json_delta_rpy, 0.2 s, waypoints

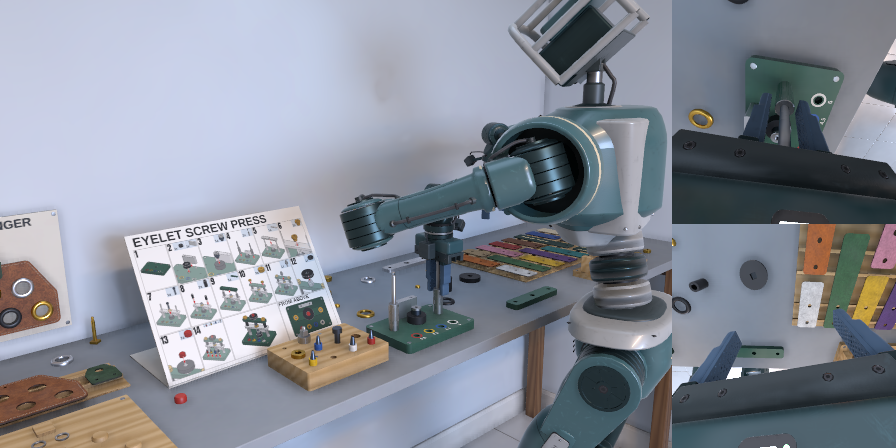R 352 -339 193, -1 -1 -100, 0 -100 1, 110. L 331 38 83, 1 0 -100, -94 34 -1, 30. Base. Camera -272 1241 540, 58 -78 -22, -81 -59 -3

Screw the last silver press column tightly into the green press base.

{"right": {"position": {"x": -1.0, "y": -0.4, "z": -0.4}, "rotation": {"roll": 0.6, "pitch": -0.5, "yaw": 0.0}}, "left": {"position": {"x": -0.3, "y": 0.2, "z": -0.2}, "rotation": {"roll": 0.0, "pitch": 0.0, "yaw": 0.6}}}
